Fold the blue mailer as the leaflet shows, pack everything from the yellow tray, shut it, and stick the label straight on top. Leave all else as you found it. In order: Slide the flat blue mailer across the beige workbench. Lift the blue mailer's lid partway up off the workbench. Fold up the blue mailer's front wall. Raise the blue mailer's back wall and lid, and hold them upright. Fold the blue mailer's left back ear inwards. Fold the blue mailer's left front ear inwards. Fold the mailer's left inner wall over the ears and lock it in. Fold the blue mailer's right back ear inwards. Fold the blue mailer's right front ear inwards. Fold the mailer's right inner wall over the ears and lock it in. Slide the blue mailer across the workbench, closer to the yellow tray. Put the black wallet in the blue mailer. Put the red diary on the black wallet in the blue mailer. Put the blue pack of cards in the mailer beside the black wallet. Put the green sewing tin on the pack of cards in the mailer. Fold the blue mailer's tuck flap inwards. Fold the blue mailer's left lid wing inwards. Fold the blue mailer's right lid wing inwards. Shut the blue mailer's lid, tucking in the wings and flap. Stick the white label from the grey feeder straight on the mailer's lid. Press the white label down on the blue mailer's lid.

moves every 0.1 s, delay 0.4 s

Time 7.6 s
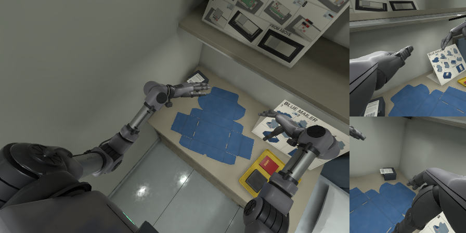C569 R605669302463592510503491600096t515488623i526605624m505606625r484606622l460602603e565629219 L525668334554581479426534441029t562400576i530360601m505352607r481361604l457382591e436650265 E539569

Lt471537493m500532459l510551459
Lt482521494i499515496l503518466
Lt492508497i500502499m500502493r500501491l500503487
Rt507497499i500498501m500497500r500498500l500498501 Lt496501497i500502499m500500495r500499495l500501494
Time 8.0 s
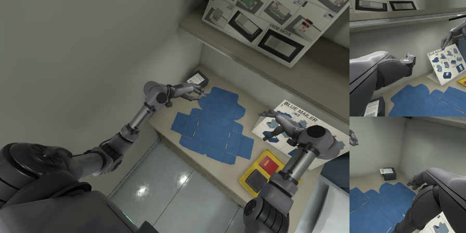C569 R605669302463592510503491600096t515488623i526605624m505606625r484606622l460602603e565629219 L525668334554581479426534442000t551418588i524414629m505425619r486414620l463412605e436650265 E539569

Rt517486494i500499500m500484501r501489502l503488506 Lt499501498i500499500l500500496
Rt516481490i499486503m500483501r502483503l503487506 Lt499500498
Rt516483490i498483503m500488502r502483502l503487505 Lt499500498i500498501
Rt517491492i498483503m500484499r502483501l503486504 Lt499499498i500498501
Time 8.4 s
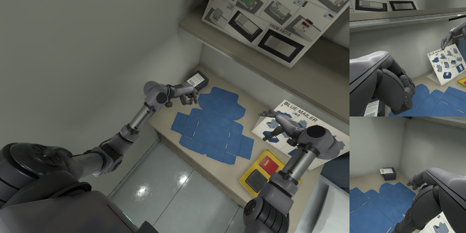C569 R605669302463592510503491600096t515488623i526605624m505606625r484606622l460602603e565629219 L525668334554581479426534441000t525455584i521452625m505457578r489461570l473463565e436650265 E539569

Rt517497494i498483501m500484498r501484499l503486503 Lt499499498
Rt517498494i498483500m500484497r501484498l503486502 Lt498499498
Rt517498492i498483499m500485496r501484497l503486501
Rt517500493i499484498m500485495r501485496l503486500
